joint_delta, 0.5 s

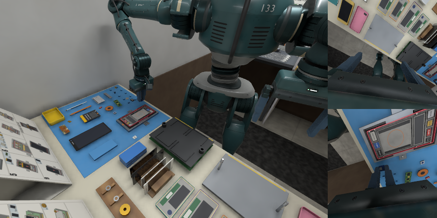R joints 66 96 -116 140 48 -67 -9, 175 -369 55, -6 -13 -99, 91 -42 0, 14. L joints 86 45 -76 118 -87 101 -106, 386 157 272, 0 0 -100, 0 -100 0, 110. Torso joints 457. Base. Camera 763 -2 532, -73 -29 -62, -40 92 3

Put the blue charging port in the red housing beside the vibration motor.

R479412498480481570535497
